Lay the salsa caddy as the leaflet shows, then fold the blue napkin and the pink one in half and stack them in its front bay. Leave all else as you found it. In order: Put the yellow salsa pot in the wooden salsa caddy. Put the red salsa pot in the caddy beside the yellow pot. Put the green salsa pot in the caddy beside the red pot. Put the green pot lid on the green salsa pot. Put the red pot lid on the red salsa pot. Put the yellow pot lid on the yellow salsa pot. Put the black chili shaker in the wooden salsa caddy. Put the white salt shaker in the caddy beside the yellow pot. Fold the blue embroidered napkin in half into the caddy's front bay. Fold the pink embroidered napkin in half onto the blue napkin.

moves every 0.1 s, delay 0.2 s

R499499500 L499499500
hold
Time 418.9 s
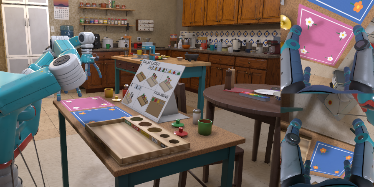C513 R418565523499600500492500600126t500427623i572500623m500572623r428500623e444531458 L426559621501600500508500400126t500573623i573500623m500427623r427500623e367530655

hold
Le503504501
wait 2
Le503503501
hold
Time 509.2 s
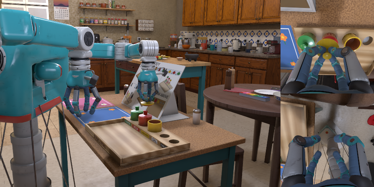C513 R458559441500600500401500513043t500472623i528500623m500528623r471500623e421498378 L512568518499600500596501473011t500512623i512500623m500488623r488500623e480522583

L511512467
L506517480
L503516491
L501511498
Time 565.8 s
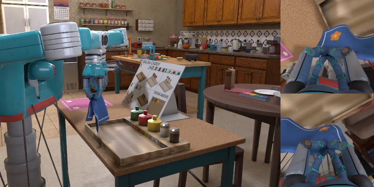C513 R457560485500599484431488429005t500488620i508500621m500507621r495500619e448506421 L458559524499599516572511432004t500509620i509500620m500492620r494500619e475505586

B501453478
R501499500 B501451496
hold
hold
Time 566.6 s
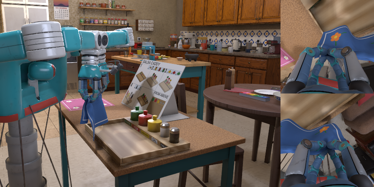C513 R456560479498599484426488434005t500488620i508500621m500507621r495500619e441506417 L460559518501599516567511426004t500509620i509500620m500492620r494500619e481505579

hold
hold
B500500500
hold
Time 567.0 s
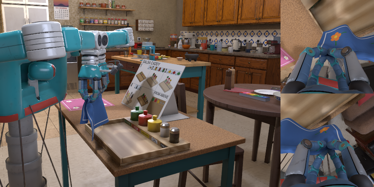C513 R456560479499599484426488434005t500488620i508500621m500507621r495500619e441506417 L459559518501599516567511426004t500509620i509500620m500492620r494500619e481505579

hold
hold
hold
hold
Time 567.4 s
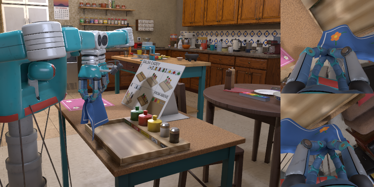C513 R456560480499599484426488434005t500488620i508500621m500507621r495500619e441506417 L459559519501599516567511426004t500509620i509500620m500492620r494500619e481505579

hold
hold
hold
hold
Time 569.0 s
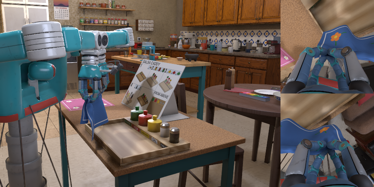C513 R456560479499599484426488434005t500488620i508500621m500507621r495500619e441506417 L459559518501599516567511426004t500509620i509500620m500492620r494500619e481505579

hold
hold
hold
hold
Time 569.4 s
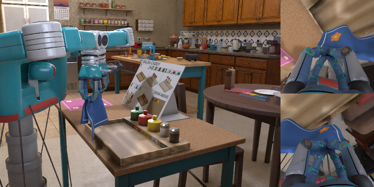C513 R456560479499599484426488434005t500488620i508500621m500507621r495500619e441506417 L459559518501599516567511426004t500509620i509500620m500492620r494500619e481505579

hold
hold
R499499499500499500500 L498499499500499500500
R499499493500495500500 L492499493500495500500
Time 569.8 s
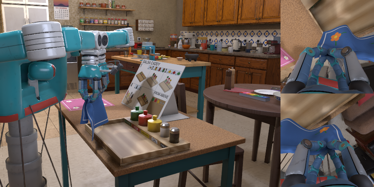C513 R456560479499599484426488434005t500488620i508500621m500507621r495500619e441506417 L459559518501599516567511426004t500509620i509500620m500492620r494500619e481505579

R498500485500490500500 L485500486500490500500
R496502477500486499500 L478501477500486499500
R494504472500484499500 L473503470500484499500
R494508469500482500500 L470508466500482500500
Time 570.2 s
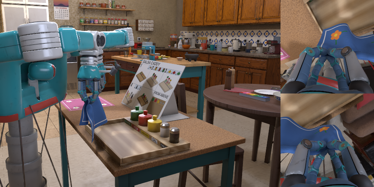C513 R455561474501599484435488425005t500488620i508500621m500507621r495500619e439507411 L454559513499599516576511436004t500509620i509500620m500492620r494500619e480505572

R494513469499482500500 L469514466500482500500
R495521474499483500500 L472521470500483500500
R496528481500484500500 L476528474499484500500
R498532489500486499500 L482532482499486500500
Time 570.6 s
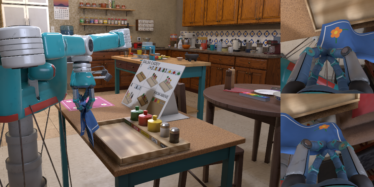C513 R453567461505599484456488411005t500488620i508500621m500507621r495500619e432511399 L441566498495599515590511458003t500509620i509500620m500492620r494500619e477508555

R500531495500489499500 L487531490500489500500
R500525498500494500500 L493525496500494500500
R500518500 L498518499
R505509504 L505509503
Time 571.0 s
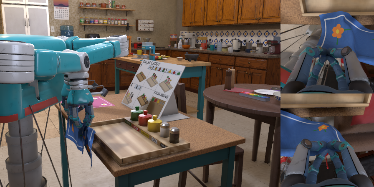C513 R453580457507599486471488405005t500488620i508500621m500507621r495500619e430519395 L436579493492599514595512472003t500509620i509500620m500492620r494500619e475515548

R511503507 L511503507
R518500510 L517500511
R522500512 L522500513
R526500515 L527501515
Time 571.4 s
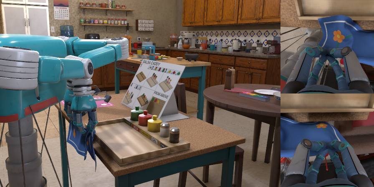C513 R458583460507599486471488405005t500488620i508500621m500507621r495500619e432521399 L440582495492599514595511472003t500509620i509500620m500492620r494500619e477517551

R529500516 L529501516
R531501517 L530501517
R531502517 L530502517
R530502517 L531502517
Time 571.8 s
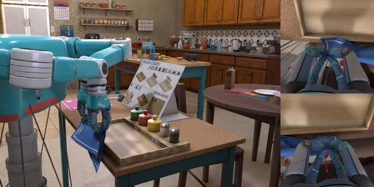C513 R470584467507599486471488405005t500488620i508500621m500507621r495500619e438522408 L453583502492599514595511472003t500509620i509500620m500492620r494500619e480517562

R530502517 L531502517
R531502517 L530502517
R530502516 L529503517
R529503516 L529503516
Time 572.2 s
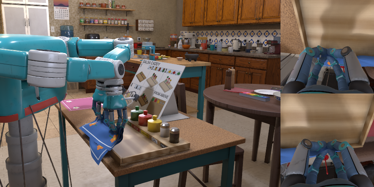C513 R484586474507599486471488405005t500488620i508500621m500507621r495500619e443524420 L466584509492599514595511472003t500509620i509500620m500492620r494500619e481517572

R528503515 L528503515
R525502513 L524503514
R520502511 L520502512
R515501509 L515501509
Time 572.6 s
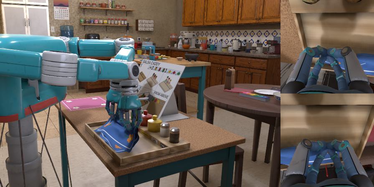C513 R496587481506599486471488405005t500488620i508500621m500507621r495500619e446525433 L478586516492599514595511472003t500509620i509500620m500492620r494500619e482518579

R511500507 L511500506
R506499504 L506500503
hold
R499499500500500499500
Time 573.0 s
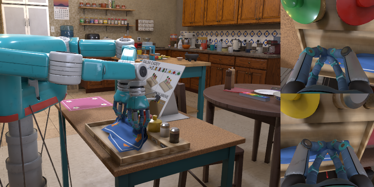C513 R501588484507599486471488405005t500488620i508500621m500507621r495500619e447526440 L484587519492599514595511472003t500509620i509500620m500492620r494500619e482518582

R499499500
hold
hold
hold
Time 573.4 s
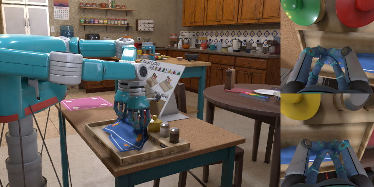C513 R501588484507599486471488405005t500488620i508500621m500507621r495500619e447526440 L484587519492599514595511472003t500509620i509500620m500492620r494500619e482518582

R496495498500501500500 L497496500500501500500
R493491496500502500500 L496495499500502500500
R491488496500503500500 L495494498500503500500
R490488496500504500500 L494493497500504500500
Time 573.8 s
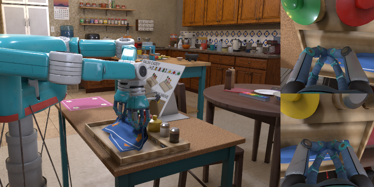C513 R500587483507599486470489405005t500488620i508500621m500507621r495500619e447525438 L483586519492599514595511471003t500509620i509500620m500492620r494500619e482518582

R489487496500504500500 L494493497500504500500
R489487495500504500500 L493493497500504500500
R487487495500504501500 L493493497500504500500
R486488495500505501500 L493493497500505500500
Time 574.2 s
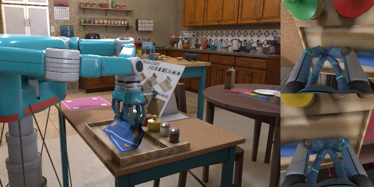C513 R496582481507599485464489407005t500488620i508500621m500507621r495500619e446522433 L481584517493599514593511466003t500509620i509500620m500492620r494500619e482516580

R485490494500506500500 L493494497500507500500
R484492494500507500500 L493496497500507500500
R484495495500508500500 L493497497500507500500
R484497495500508500500 L494498497500508500500
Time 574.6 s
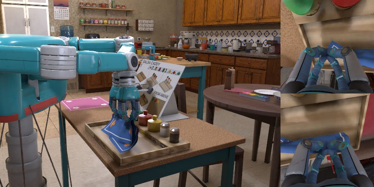C513 R490578478505599485456488411005t500488620i508500621m500507621r495500619e445520427 L478582516495599515590511457003t500509620i509500620m500492620r494500619e482515579

R485498495500507501500 L495499498500507500500
R487498497500506501500 L495499498500506500500
R493498498
hold
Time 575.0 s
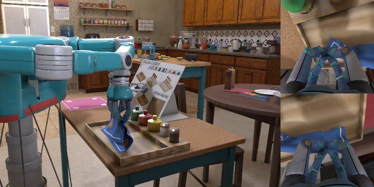C513 R484578476503599484447488416005t500488620i508500621m500507621r495500619e444520423 L476582515496599516585512448003t500509620i509500620m500492620r494500619e482515577

hold
R499499501
hold
hold
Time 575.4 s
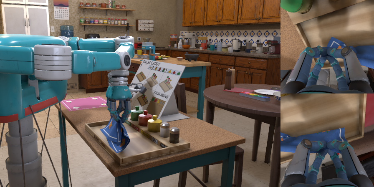C513 R483578476503599484447488416005t500488620i508500621m500507621r495500619e444520422 L476582515496599516584512448003t500509620i509500620m500492620r494500619e482515577

hold
hold
R499492500500500499500 L498491499
R499485499500499499500 L496482498500499499500
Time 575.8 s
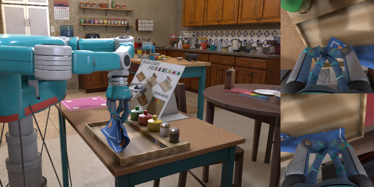C513 R483578476503599484447488416005t500488620i508500621m500507621r495500619e444520422 L476582515496599516584512448003t500509620i509500620m500492620r494500619e482515577

R499478498500497499500 L495474496499497499500
R498474497500496500500 L494469496500496500500
R498468496500495500500 L492462495500495500500
R496466495500494500500 L489458493500494500500
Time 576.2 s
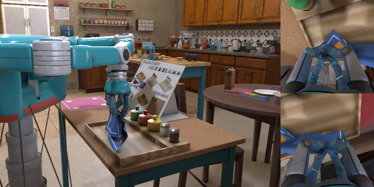C513 R483570475504599484450488414005t500488620i508500621m500507621r495500619e444515421 L474572513496599515586511451003t500509620i509500620m500492620r494500619e481510577

R490468492500494499500 L482462489500494500500
R482474488500494500500 L474470485500493500500
R475484484500493500500 L467481482501493500500
R470492482500493500500 L462491479501494500500
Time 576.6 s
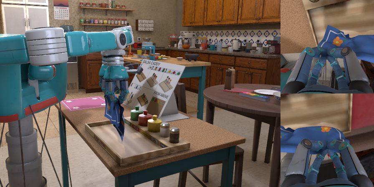C513 R479557472506599485457489410005t500488620i508500621m500507621r495500619e441508416 L467557509495599514591511459003t500509620i509500620m500492620r494500619e480501573

R467497481500494500500 L460496478500494500500
R467498481500495500500 L460498478500494500500
R467500481499495500500 L461499478500494500500
R468502482499494500500 L461501478500494500500
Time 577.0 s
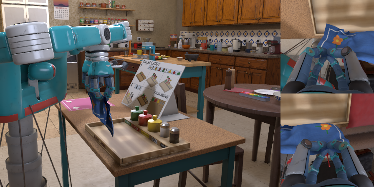C513 R466555464507599486466489407005t500488620i508500621m500507621r495500619e435507404 L451555499494599514594511468003t500509620i509500620m500492620r494500619e477499560

R471510484500495501500 L465511481499495500500
R475521486500496501500 L470521484499496500500
R485533491500497500500 L482532490
R494539496 L493538495500499501500
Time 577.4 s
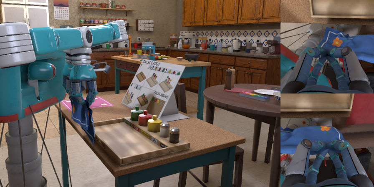C513 R454561456508599486473488404005t500488620i508500621m500507621r495500619e428510394 L436560491493599514596511475003t500509620i509500620m500492620r494500619e473500547

R499538500 L499538500
R500533501 L500532501
R500525501500500500500 L500525501
R501519501 L501519501
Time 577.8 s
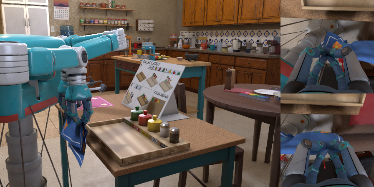C513 R453577455508599486474489404005t500488620i508500621m500507621r495500619e428520393 L434576490492599514596512476003t500509620i509500620m500492620r494500619e473509544

R506511504 L506510504
R513503507 L512503507
R520499511 L519501511
R525500514 L524501514
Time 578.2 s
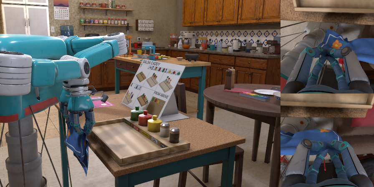C513 R456583457508599486474489404005t500488620i508500621m500507621r495500619e429523395 L437582491492599514596511476003t500509620i509500620m500492620r494500619e474512546

R528501516 L529501516
R530501517 L531501517
R532501517 L532502518
R532501517 L532502518
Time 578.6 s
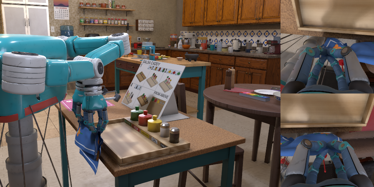C513 R468584463508599486474488404005t500488620i508500621m500507621r495500619e435524404 L449583497492599513596511475003t500509620i509500620m500492620r494500619e478512556

R532502518 L531503518
R531502518 L531503518
R531502517 L531503518500500499500
R531503517 L531503517
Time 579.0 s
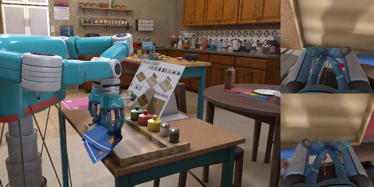C513 R482585471508599486474488404005t500488620i508500621m500507621r495500619e441525416 L463584505492599513596511476003t500509620i509500620m500492620r494500619e481513567

R528503515 L527503515
R523502513 L523502513
R517501510 L517501510
R512500507 L512501507
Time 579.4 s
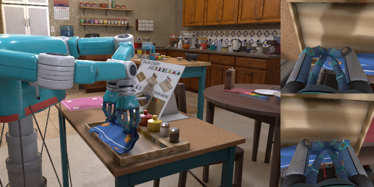C513 R494587478508599486474488404005t500488620i508500621m500507621r495500619e445526428 L476586512492599513596511476003t500509620i509500620m500492620r494500619e481514574

R506499503 L506500504
R501499501 L501499501
hold
hold
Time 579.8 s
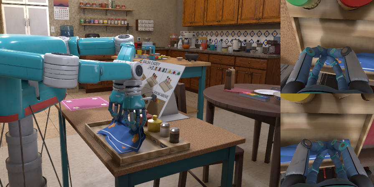C513 R498587480508599486474489404005t500488620i508500621m500507621r495500619e446526432 L479587514492599513596511476003t500509620i509500620m500492620r494500619e482514576

hold
hold
hold
hold
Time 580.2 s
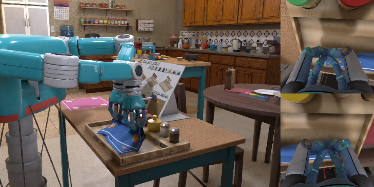C513 R497587480508599486474489404005t500488620i508500621m500507621r495500619e446526432 L479587514492599513596511476003t500509620i509500620m500492620r494500619e482514576

L499499499
hold
L499498500
hold
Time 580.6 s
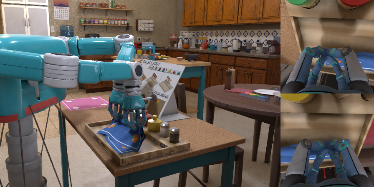C513 R497587479508599486474489404005t500488620i508500621m500507621r495500619e446526432 L479587513492599513596511475003t500509620i509500620m500492620r494500619e482514576

hold
hold
hold
hold
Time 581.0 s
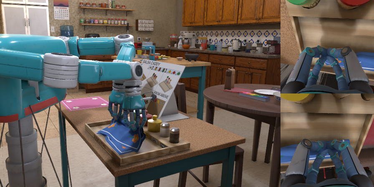C513 R497587479508599486474489404005t500488620i508500621m500507621r495500619e446526432 L479587513492599513596511476003t500509620i509500620m500492620r494500619e482514576

hold
hold
hold
R496494498500501500500 L498497500500501501500
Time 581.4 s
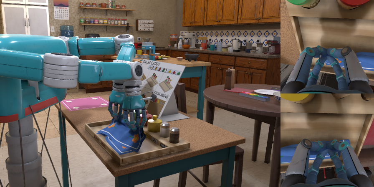C513 R497587479508599486474489404005t500488620i508500621m500507621r495500619e446526432 L479587513493599513596511476003t500509620i509500620m500492620r494500619e482514576

R493490495500503500500 L496496499500503501500
R489486494500505500500 L495494497500505500500
R486484494500507500500 L494493497500507500500
R484485493500508500500 L494494497500508500500
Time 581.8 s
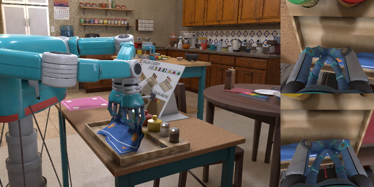C513 R495584478508599486470489405005t500488620i508500621m500507621r495500619e445525429 L478585513492599514595511472003t500509620i509500620m500492620r494500619e482513575

R482487493500509501500 L493495497500509500500
R480490493500510501500 L493495497500510500500
R480493494500511500500 L494496497500511500500
R483497495500509500500 L495498498500509500500e499495494
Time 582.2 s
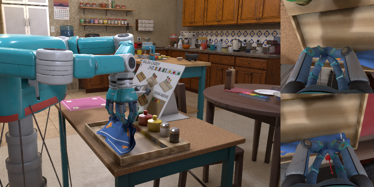C513 R488579475505599485458488410005t500488620i508500621m500507621r495500619e444522422 L475584512494599515591512459003t500509620i509500620m500492620r494500619e481512574

R489499497500506500500 L497499499500506500500e500496497
R495502499500503500500 L499501501500503500500
R500507501500501501500 L501504502
R504507502 L504503502
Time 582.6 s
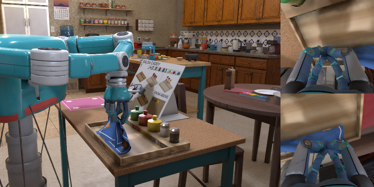C513 R483580473504599484449489415005t500488620i508500621m500507621r495500619e443524419 L474584511495599516586512450003t500509620i509500620m500492620r494500619e481512572

R504513503 L504507503
R506514503 L505508504
R507513503 L506508504
R507512504 L507508504
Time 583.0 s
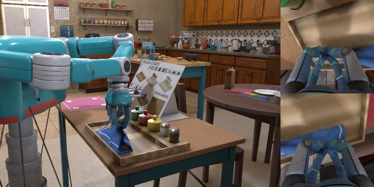C513 R485584474503599484449488415005t500488620i508500621m500507621r495500619e444526421 L476587512495599515586512450003t500509620i509500620m500492620r494500619e481513573

R508511505500499499500 L507508504500499499500
R509511505 L507508505
R509510505500499500500 L507507505500499500500
R507508504500499500500 L506506504
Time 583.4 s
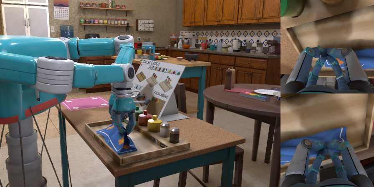C513 R489590476504599484450489414005t500488620i508500621m500507621r495500619e444529425 L480591514496599516587511451003t500509620i509500620m500492620r494500619e482516574

R505506503 L505504503
hold
R500500501 L500499501
hold
